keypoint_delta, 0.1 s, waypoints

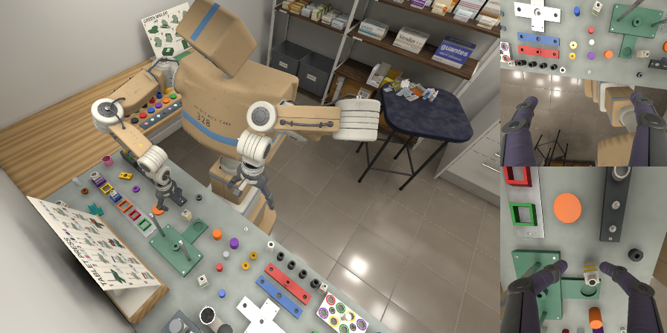R -297 973 524, 0 100 0, 63 0 78, 45, tips 0 -31 146, 0 30 146. L 29 685 401, 0 100 0, -87 0 48, 126, tips 0 75 146, 0 -74 147. Base. Camera 1081, 3 80 60, 100 -4 0

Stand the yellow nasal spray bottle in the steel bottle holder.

R534501491510500499494500499t500500500i500500500 L500502500 B500499500
